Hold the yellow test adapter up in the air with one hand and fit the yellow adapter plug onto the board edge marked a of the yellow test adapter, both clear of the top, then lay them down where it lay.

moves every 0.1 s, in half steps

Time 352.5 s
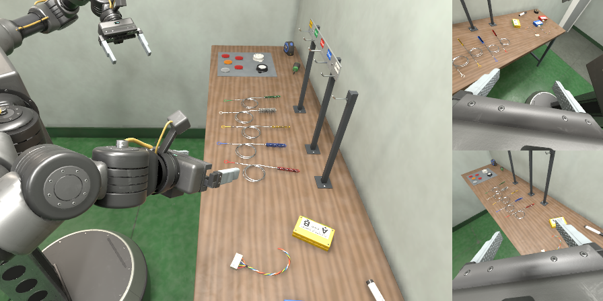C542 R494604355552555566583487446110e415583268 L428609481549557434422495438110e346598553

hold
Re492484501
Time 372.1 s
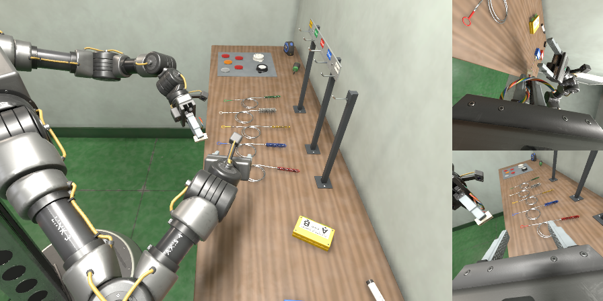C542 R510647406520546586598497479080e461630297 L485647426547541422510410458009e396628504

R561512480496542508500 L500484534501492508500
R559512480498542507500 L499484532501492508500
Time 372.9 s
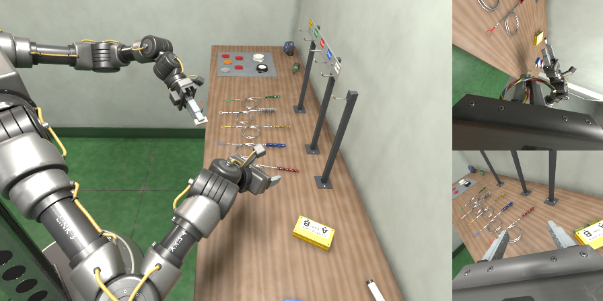C542 R532652396559553562570505429080e463633301 L484641439551548429525412459009e394623511

R540514475496542506500 L499484532502490510500
R539512473496542506500 L499482532501490508500
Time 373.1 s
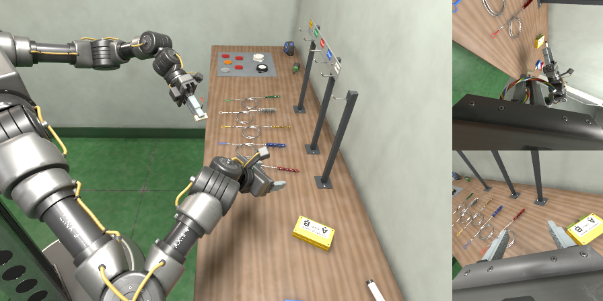C542 R536654394566554552560505420080e464633303 L484639442552550431530413460009e394621513

R535512472498542507500 L497486533501492508500
R532512471498540507500e522510537 L499486532501490508500
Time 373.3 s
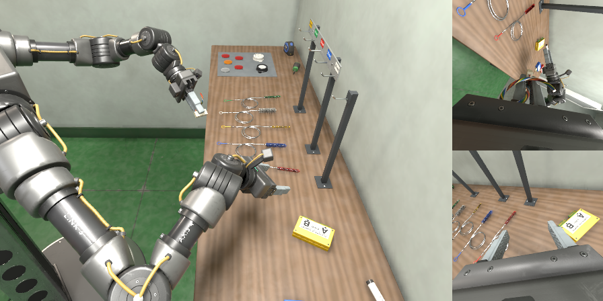C542 R540655391571556542547506412080e466634306 L484638445553552433533414460009e393620514

R530512472496542508500 L499484532501490508500
R528514472496542508500 L498484530501490508500
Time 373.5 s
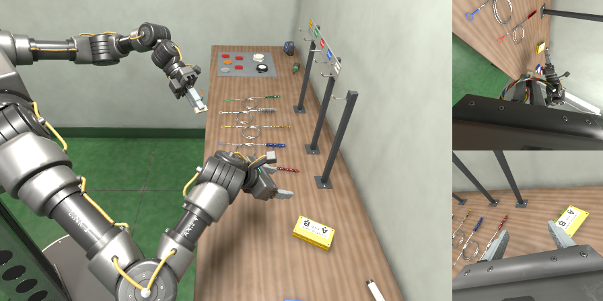C542 R543656388575559532535506406080e469635309 L484636449554553435537415461009e393618515

R524514472496542506500 L499484532501492508500
R520514473496542508500e539496554 L497486533502492510500
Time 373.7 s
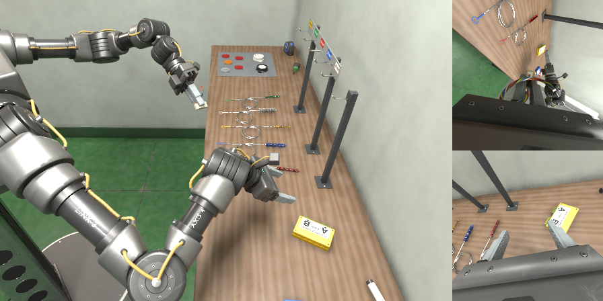C542 R545658385577560520521506402080e472635314 L484635452554555436541417462009e393616517

R516512475496538506500e540482551 L498486529501492508500
R513508482498530505500e538466539 L498488524500492506500
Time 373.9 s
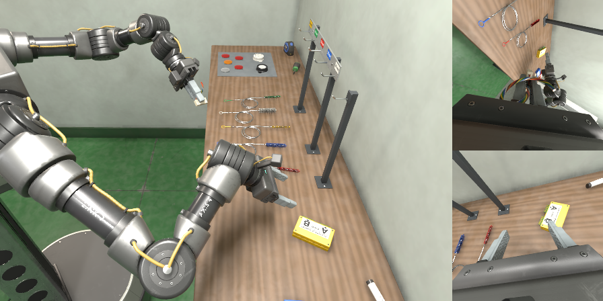C542 R547659383578562509507506400080e476634320 L484633455554557438544418463009e393613518

R510506486498522505500e539440520 L498490518500494504500
R508504488500520504500e542412510 L499492515501496504500
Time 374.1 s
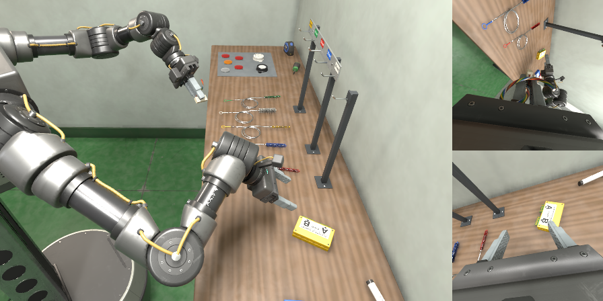C542 R548659382577563503500505400080e480629322 L484632457555558439546419464009e392612518

R507506485500520504500e539400513 L499494515501496504500
R506508483498522505500e539404518 L499492515501496504500
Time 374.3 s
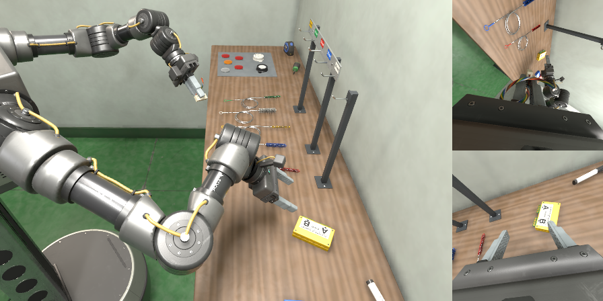C542 R549660380577564497492505400080e484619323 L484632458554559440548420465009e392611519

R506510483498522505500e534410528 L498492518500494504500
R507508485498522505500e530420536 L498490518500494504500
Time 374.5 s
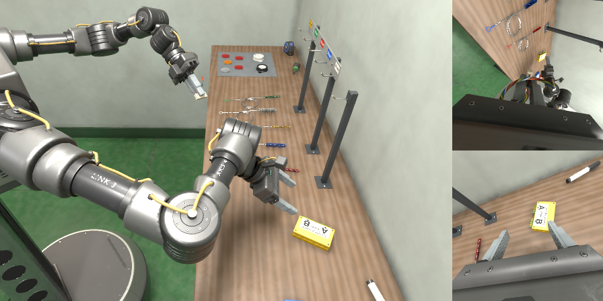C542 R550661379575565491485504401080e487610325 L484631460555560441550420465009e392610519

R506508483498524505500e527422545 L499492520500494506500
R508510480498528505500e527422556 L499490522502494506500
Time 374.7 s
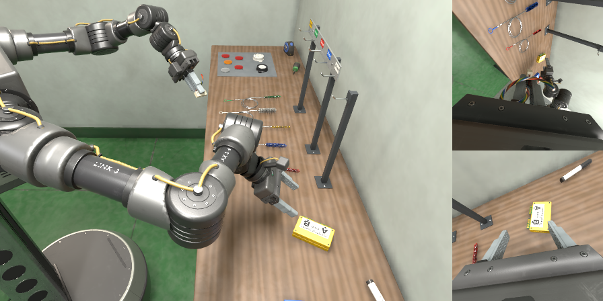C542 R550662377573566485477504403080e490603329 L484630462555561442552421466009e392609520

R510510475498532505500e526426563 L498488524500492506500
R511510477496530506500e520442565 L498486529501492508500
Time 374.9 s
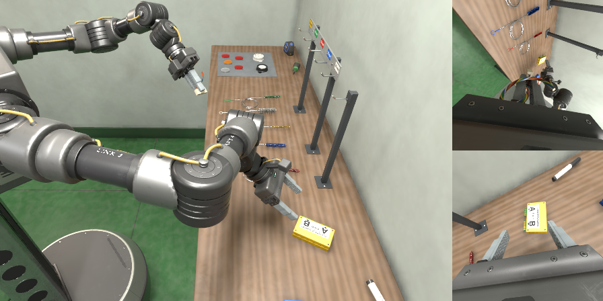C542 R551663375571567477467503406080e492595335 L484629464555562444554423468009e392607520

R509506479496528506500e513460559 L497486531501492508500
R505504485498522505500e509470546 L497484533501492508500
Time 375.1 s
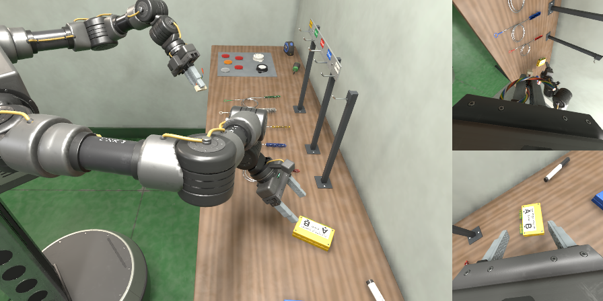C542 R553663373567568470458501409080e493591341 L484627467555564446557424469009e392605521

R503504490499514503500e503486526 L497486531501490508500
R500502496e503494514 L499486526501492508500e496466508
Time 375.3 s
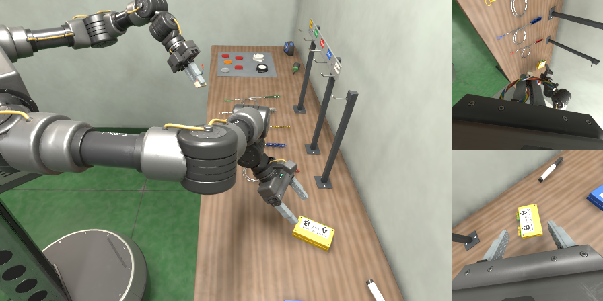C542 R553664372564569466453500412080e494589344 L483626470555565447560426471009e391603522

R499502498 L499490520502494506500e495470508
L500492511501496504500
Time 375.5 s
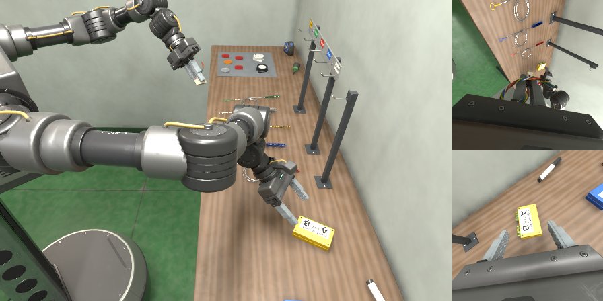C542 R553664371564569465452500412080e494589344 L483625472554567449563428472009e391599523

hold
L498500501
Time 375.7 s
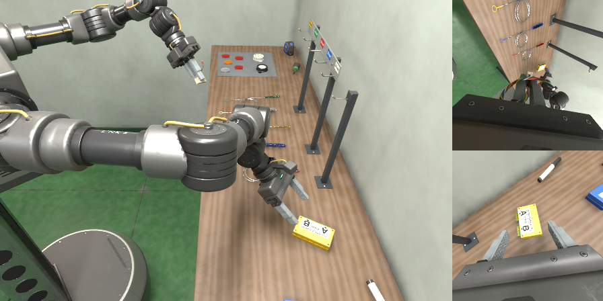C542 R553664371564569465452500412080e494588344 L483625473554567450564428472009e391599523

hold
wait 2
R507516495500502500500
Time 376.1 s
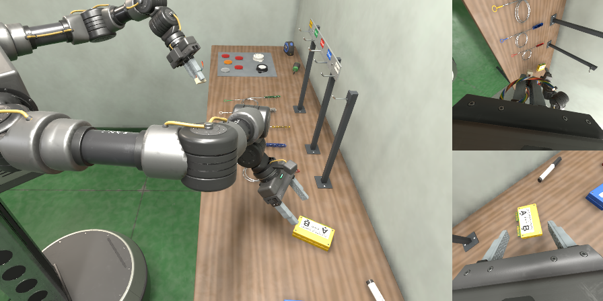C542 R553664371564569466452500412080e494588345 L483625473554567450564428472009e391599523

R514534491
R519548487e501520504
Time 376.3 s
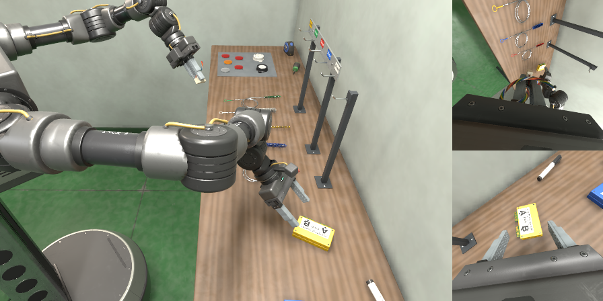C542 R554667371564569465452500412080e494590345 L483625473554567450564428472009e391599523

R519548489e502516506
R515544490e501518504
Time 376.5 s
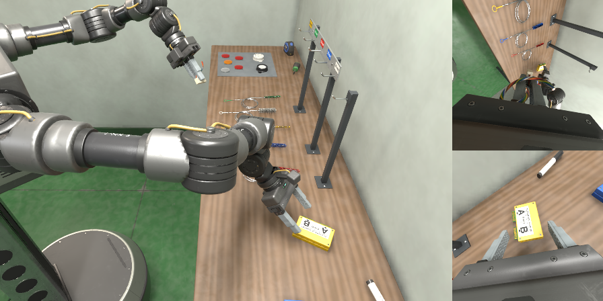C542 R556672369563569465452500413080e494592346 L483625473554567450564428472009e391599523

R511534494
R507526495
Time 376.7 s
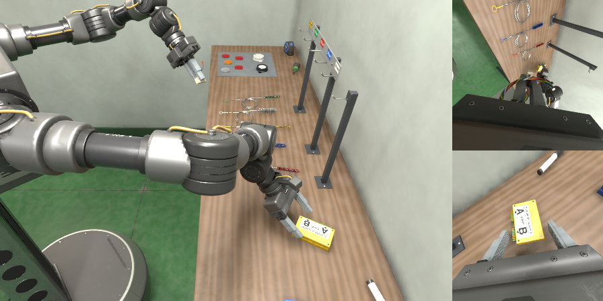C542 R558676368563569465451500413080e494594346 L483625473554567450564428472009e391599523

R506520498
hold
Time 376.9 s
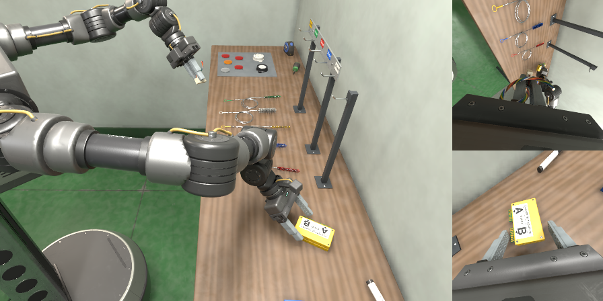C542 R558678368564569465452500413080e494595346 L483625473554567450564428472009e391599523

R500504500
hold
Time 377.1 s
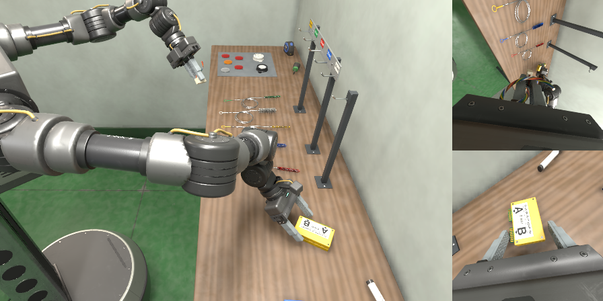C542 R558678368564569465452500412080e494595346 L483625473554567450564428472009e391599523

R500500500500500500460
R500498500500500500460
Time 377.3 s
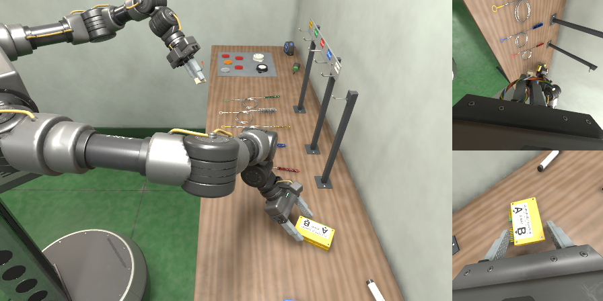C542 R558678368564569465452500412069e494595346 L483625473554567450564428472009e391599523

R500500500500500500460
R500498500500500500460
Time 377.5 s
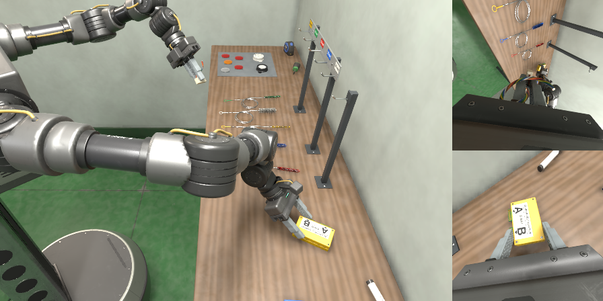C542 R558678368564569465452500412059e494595346 L483625473554567450564428472009e391599523

R500500500500500500490
R500500500500500500490
R498500501500500500490
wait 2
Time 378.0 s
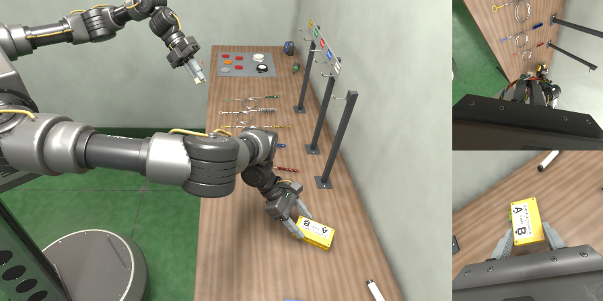C542 R558678368564569465452500412059e494595346 L483625473554567450564428472009e391599523

hold
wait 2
R500472500
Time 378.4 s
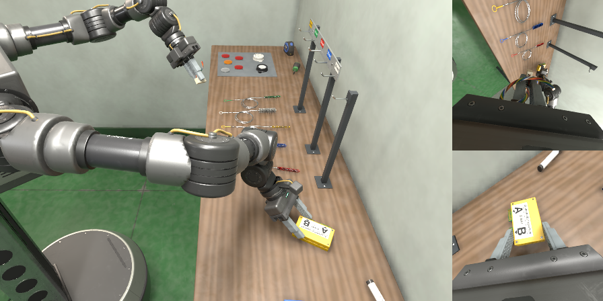C542 R558678368564569465452500412059e494595346 L483625473554567450564428472009e391599523

R498444501
R493418509503496501500
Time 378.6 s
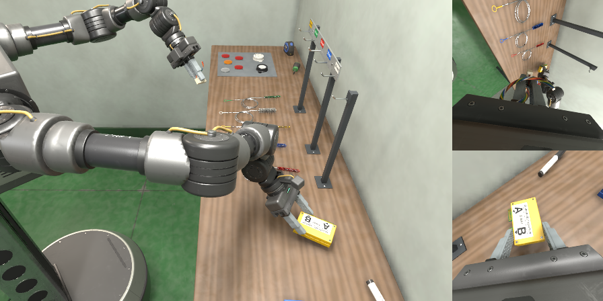C542 R558672368563569465452500412059e494593345 L483625473554567450564428472009e391599523

R482410520505490502500 L498498501
R467422542511480507500e491444469
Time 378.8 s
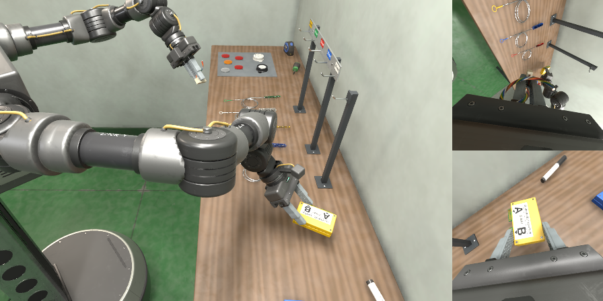C542 R556663371564571470456502410059e493588342 L483625473554567450564428472009e391599523

R451446559516472509500e487446466
R441466571519468512500e485464461
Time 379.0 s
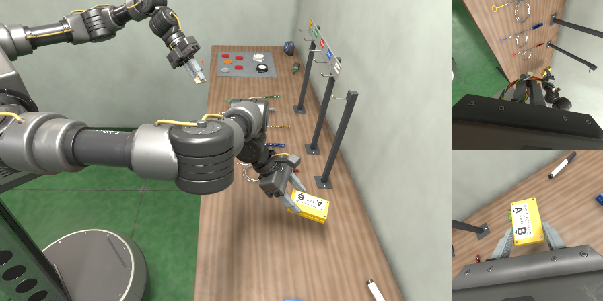C542 R551658377564574481465506406059e492583339 L483625473554567450564428472009e391599523

R435478573519466512500
R438484574521466511500
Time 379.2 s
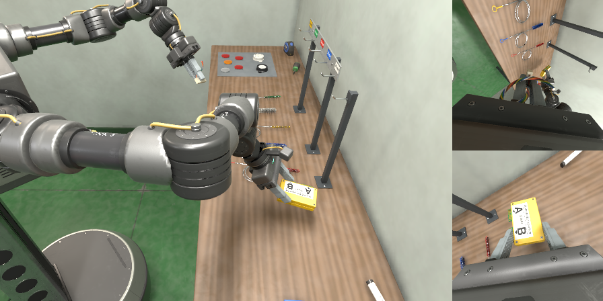C542 R545656384563577493476511404059e491581335 L483625473554567450564428472009e391599523

R436486575521464511500
R437484577522464513500
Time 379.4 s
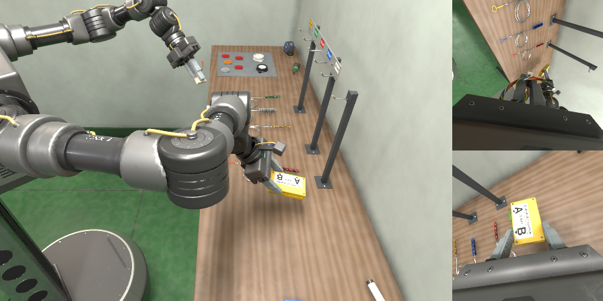C542 R539655392560580506487517402059e490581331 L483625473554567450564428472009e391599523

R435484578520464514500
R434484576520466514500
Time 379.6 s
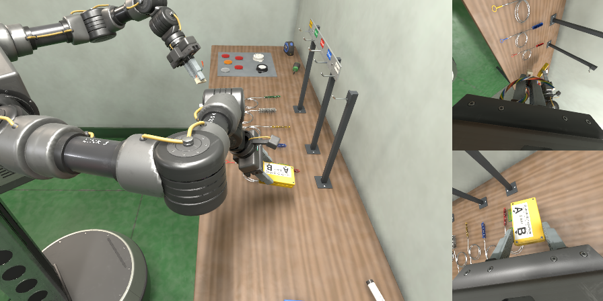C542 R533653399555582518497523403059e489582328 L483625473554567450564428472009e391599523

R434484576521466511500
R434484574521464511500
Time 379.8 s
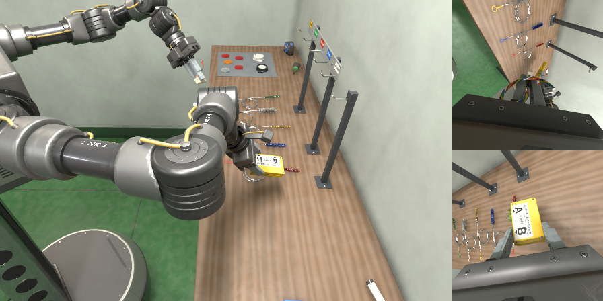C542 R526652407549582530507530405059e488582327 L483625473554567450564428472009e391599523

R434482574522464513500
R432482574522464513500
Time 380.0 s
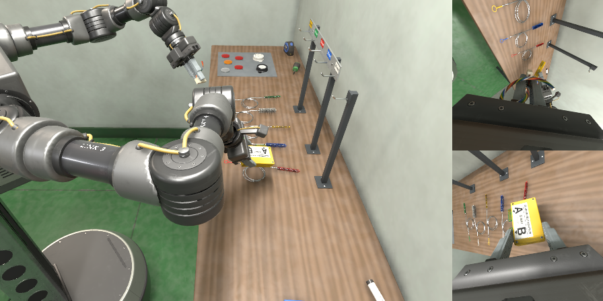C542 R520650414541581541517537409059e488583325 L483625473554567450564428472009e391599523

R432480574522464513500 L500502500
R431480573521464511500e500502500 L507510491
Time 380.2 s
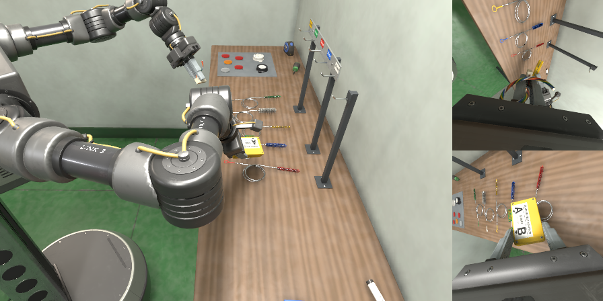C542 R513648421533580551526544414059e488584325 L483625473554567450564428472009e391599523

R431480573521464511500 L515520482
R431480573521464511500 L521528471
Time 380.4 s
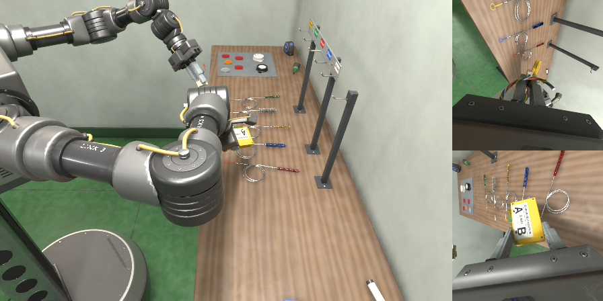C542 R506646428523577560535551421059e488584325 L485627471554567450564428472009e392600521

R432482570522466513500 L524534468
R440482563519470512500 L525536465
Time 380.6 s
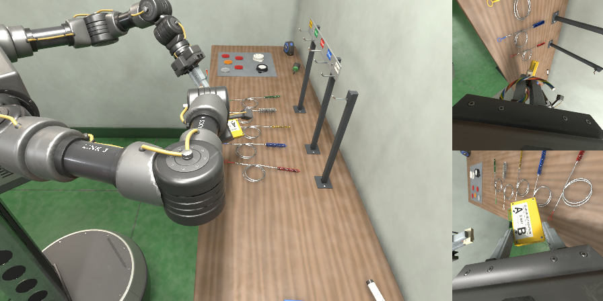C542 R500645434513573567541558429059e489585326 L488631467554567450564428472009e394601519

R449484551516474509500 L525536465
R463488537511480507500 L523532470
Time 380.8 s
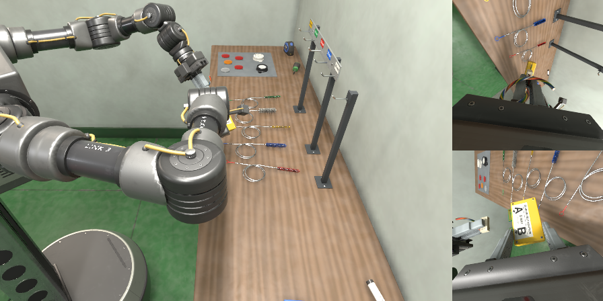C542 R496643439505570571545562435059e489586328 L490634464554567449564428472009e396603516

R477492524508488504500 L519526476
R489496510505494502500 L513516482
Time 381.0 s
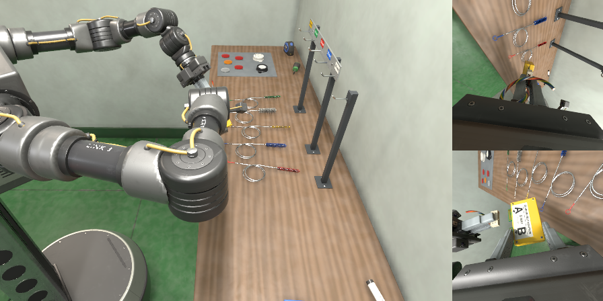C542 R494643441502569573546564438059e490587329 L492637462554567450564428472009e398604513

L507510489
R498498501
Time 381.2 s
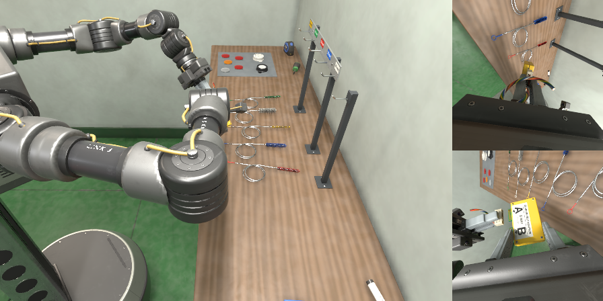C542 R494642441501568573546564439059e490587329 L493638461554567450564428472009e398604512

L499502498
hold
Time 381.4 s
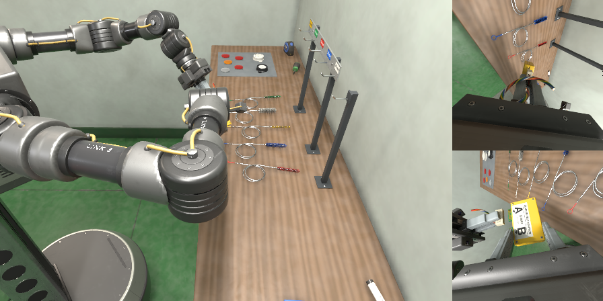C542 R493642441502568573546564439059e490587329 L493638461554567450564428472009e398605512

R500500500
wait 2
L501502497
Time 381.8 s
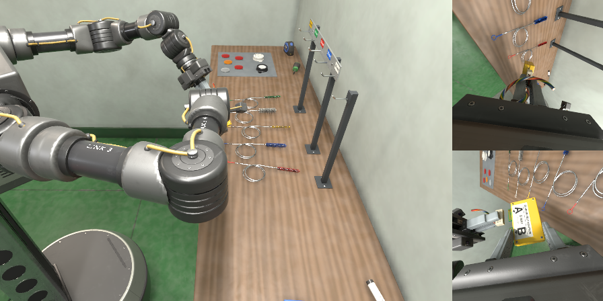C542 R494642441502568573546564439059e490587329 L493638460554567450564428472009e398605512

L502504495
L504506492
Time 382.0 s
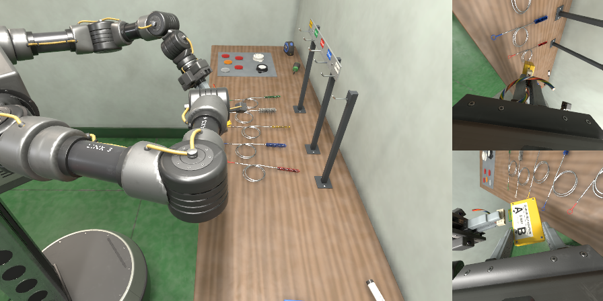C542 R493642441502568573546564439059e490587329 L493638460554567450564428472009e398605512

L506504493
L504504494
